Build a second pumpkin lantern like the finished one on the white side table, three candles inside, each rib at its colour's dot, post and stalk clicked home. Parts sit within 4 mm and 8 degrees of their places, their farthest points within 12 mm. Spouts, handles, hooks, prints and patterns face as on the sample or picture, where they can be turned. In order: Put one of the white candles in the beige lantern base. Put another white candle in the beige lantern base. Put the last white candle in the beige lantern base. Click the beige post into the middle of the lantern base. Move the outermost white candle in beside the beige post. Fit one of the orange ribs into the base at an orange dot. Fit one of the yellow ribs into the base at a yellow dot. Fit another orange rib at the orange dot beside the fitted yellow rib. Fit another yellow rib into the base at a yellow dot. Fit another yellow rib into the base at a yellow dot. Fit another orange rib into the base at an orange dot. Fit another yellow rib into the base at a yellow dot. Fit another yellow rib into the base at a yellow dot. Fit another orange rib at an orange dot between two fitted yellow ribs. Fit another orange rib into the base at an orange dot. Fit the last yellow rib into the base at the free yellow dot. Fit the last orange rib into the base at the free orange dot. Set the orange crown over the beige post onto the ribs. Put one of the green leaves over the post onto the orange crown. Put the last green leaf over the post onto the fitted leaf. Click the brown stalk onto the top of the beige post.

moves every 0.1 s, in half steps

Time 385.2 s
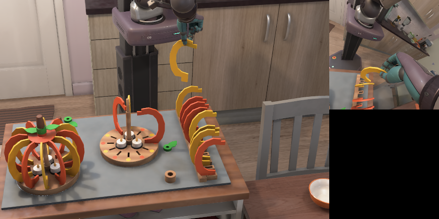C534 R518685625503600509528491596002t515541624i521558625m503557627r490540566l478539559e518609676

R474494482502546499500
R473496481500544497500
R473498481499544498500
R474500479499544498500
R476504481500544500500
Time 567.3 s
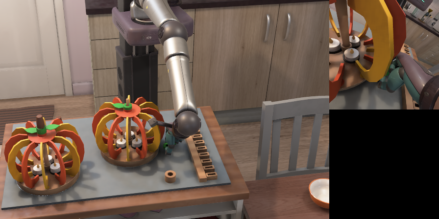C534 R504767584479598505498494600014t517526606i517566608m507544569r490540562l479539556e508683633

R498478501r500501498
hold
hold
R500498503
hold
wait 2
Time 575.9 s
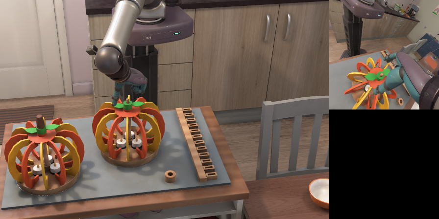C534 R471715585487597518568496573089t515495624i523598626m506600625r490540566l479539559e477644637

R455486524496520498500t500515501i500488500m500488500
R432500536493530498500t500512500i501489500m500488500
R414520545492538496500t500514500i500487500m500488500
R406534548492542496500t500513500i500488500m500488500
R405542550492544496500t500511500i500488500m500488500
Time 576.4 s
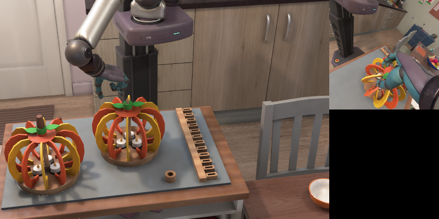C534 R454718593493599516584497553050t515516624i523579625m506582625r490540566l479539559e467636642

R405548550490544497500t500503500i500495500m500488500
R406554551490544497500t500502500i500495500m500495500
R406556551490542497500t500502500i500497500m500496500e444498522
R406558551490542500500t500499500i500499500m500499500
R406562548490544500500t501505499i500498499m500496499r500500499
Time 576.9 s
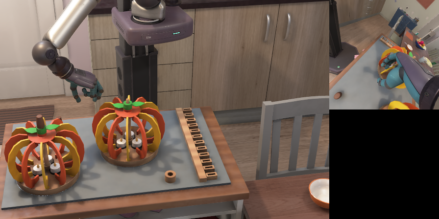C534 R433730604500600510598498522039t515519624i524573625m506573625r490540566l479539559e453634648

R407564550490544500500t500502500i500499500m500499500r500500501
R406566551491544502500t501507499i500496500m500497499r500500499l500500499
R407568550491542502500t500501500i500500501m500499500r500500501l500500501
R412572549491542504500t500499500m500501500
R423568544492536503500
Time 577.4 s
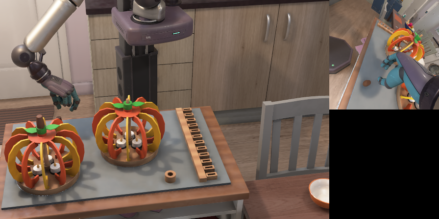C534 R412746614501600503599500488033t515523624i524571626m506571625r490540566l478539560e438639654

R441560535494528502500
R462544523496518501500
R481524512
hold
hold
hold
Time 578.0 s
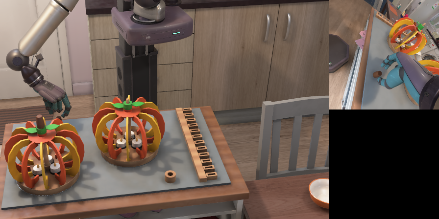C534 R405754618500600500597500478035t515522624i524572626m506572625r490540566l478539560e431644656

R501510502498500501500e502508493
R500524503
R500532503
R500530503
R501524502
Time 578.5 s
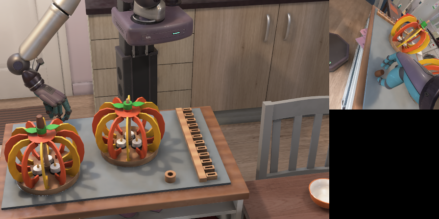C534 R405759618500600500597500478035t515522624i524572626m506572625r490540566l478539560e430647655

R502518503
R501510502
hold
hold
hold
Rt500504500i500494499m500496500
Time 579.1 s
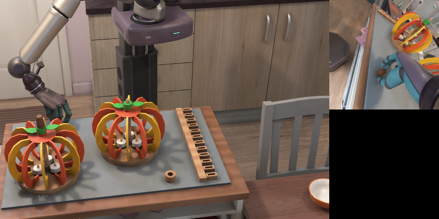C534 R405762617500600500597500478035t515522624i524572626m506572625r490540566l478539560e430649655

R502500503
R501502504t500504500i500494499m500496500
Rt500503500i500496500m500496500
R501502502t500503500m500496500
R501502502t500503500i500497500m500496500
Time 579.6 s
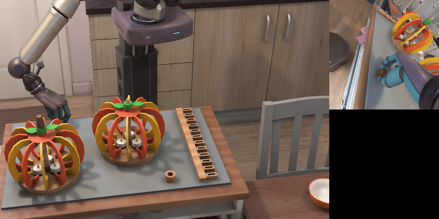C534 R405762618500600500597500478022t515528624i524564625m506565625r490540566l478539560e429649655

R501500502t500503500i500496500m500496500
R501496502t500504500i500496500m500496500
R501484502i500496500m500496500
R501472502t500499500i500496500m500496500
R501466502t500503500i500499500m500499500l500500499
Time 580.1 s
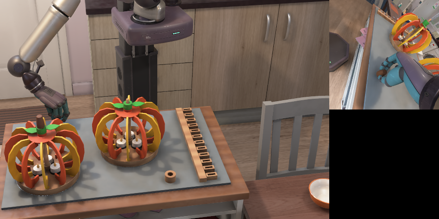C534 R405759617500600500597500478017t515528625i524559625m506560625r490540566l478539560e430648655

R502468503t500509498i499498499m500498499r500500498l501500498
R501478504t501516496i499496498m500496498r500500497l501500497
Rt501515495i499494498m500495497
Rt501514496i499492498m500492497r500500497l501500497
Rr500500497
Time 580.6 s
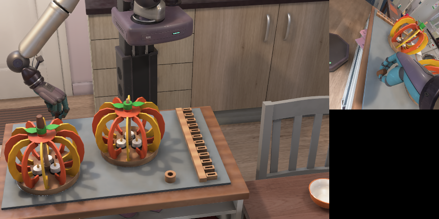C534 R405756618500600500597500478014t515532624i524560626m506561625r490540563l479539556e431645656

Rl500500498
R504496499500502500500r500500497l500500498
R520482493500508500500
R540464483500514500500r500501497l500501498
R562444473500524500500
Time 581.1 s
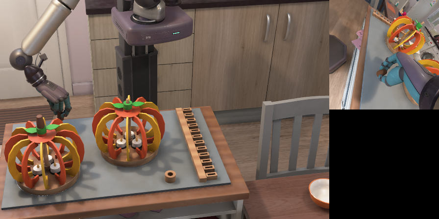C534 R409752616500600500596500472014t515532624i524559626m506560625r490541559l479540553e433642656

R578432464500530500500e561424504
R587424459499534498500r500501498l500501498e569420508
R590422460499534498500
R590422460499534498500
R591422458499536498500t502514496r499501499l500501499
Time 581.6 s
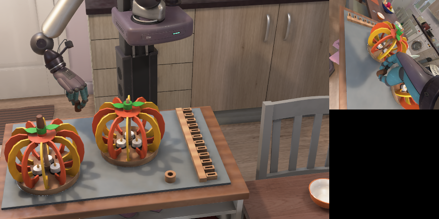C534 R428736606500600500585500448014t515532624i524559626m506560625r490542557l478541551e447624659

R593424457499536498500
R593424457499536498500
R593426457499536498500
R593428457499536498500
R595430456499538498500
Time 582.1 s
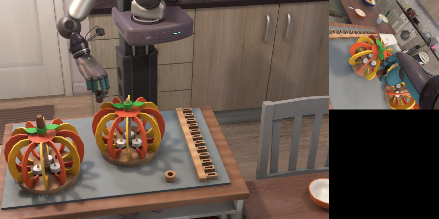C534 R449719596501600499567499426014t516532624i524559626m506560625r490542556l478542551e464610666

R595432456498538501500
R597438456498538501500
R593448457497536500500
R576472465499530498500
R555496476499522498500
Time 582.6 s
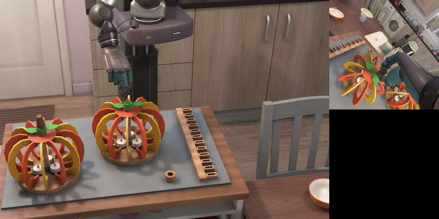C534 R469709586501600498545498411014t516532624i524559626m506560625r490542556l478542551e478602674

R529506488
hold
hold
hold
R498502501
R498504501
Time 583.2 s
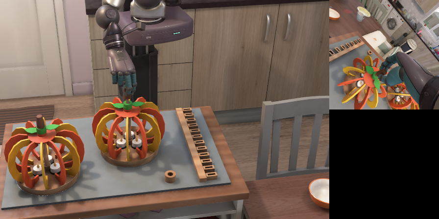C534 R472710585501600498542498409014t516532624i524559626m506560625r490542556l478542551e480603673

R498508501
R498510501
R500512503502500499500
R500510503
R500506503
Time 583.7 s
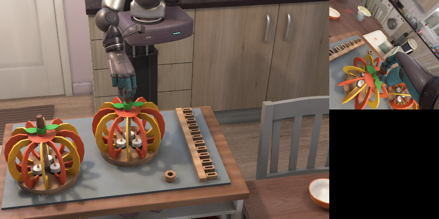C534 R471712585501600499542498409014t516532624i524559626m506560625r490542556l478542551e479604672

hold
hold
hold
R500506503t502519493i498490496m499490495r500501500e505504494
R500512503t502520493i498489496
R500516503t502521493m500489495
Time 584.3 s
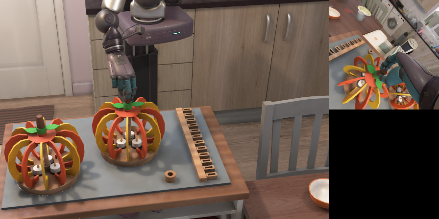C534 R471714585502600499542498409013t516532624i524559625m505560625r490543556l478542551e480604671

R500514503i498489496
R500514503
R501520502500500500500
R500522503
R501526504
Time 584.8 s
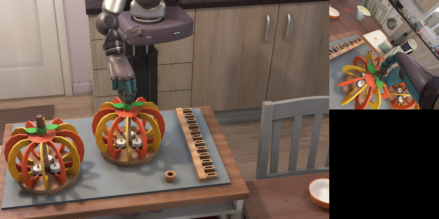C534 R471715584501600497541497409013t516532624i524559625m507560625r490543556l478542551e479605670

hold
R501526504
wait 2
R500518503
R500510503
R500500503
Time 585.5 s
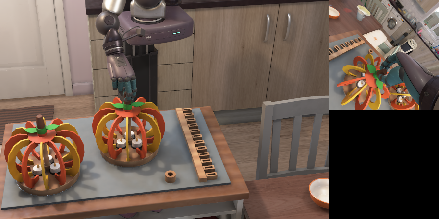C534 R471715584501600498541497409013t516532624i524559625m507560625r490543556l478542551e479605670

R500494503
R500494503
hold
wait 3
R500494503t501511497i499495498m499494498
R501490504t500499500i500499500m500499500
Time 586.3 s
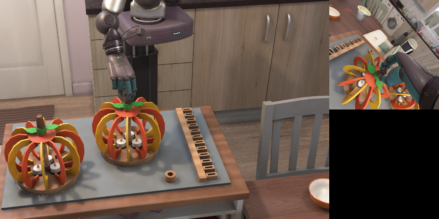C534 R471714585501600498542498409014t516531624i524559625m506560626r490543556l478542551e479604670

R497470510t500498500i500502500m500502500
R493448520t500496500i500504500m501504500
R481434547t500490500i501512500m500511499r500499502l500499501
R471430575t500479500i499522500m500519499r500500504l501497503
R463432593t499477500i499524500m499523500r500499505l500499504
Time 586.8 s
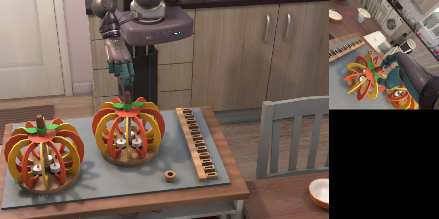C534 R468702593501600498542498409045t516516625i525576626m507576625r490543559l478540553e480599680

R460440600i499518500m500518500r500499503l501498504
R465454587r500497504l501499506
R472466566m500503500r500498504
R485482539
R493492518r500500502
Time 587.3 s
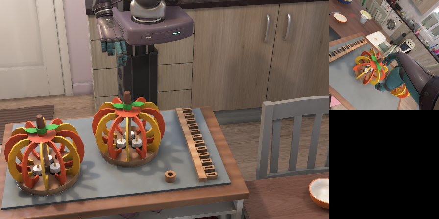C534 R462693609501600498542497409071t515504624i524589626m507589625r490540565l479539559e481593697

Rr500500502
hold
hold
hold
hold
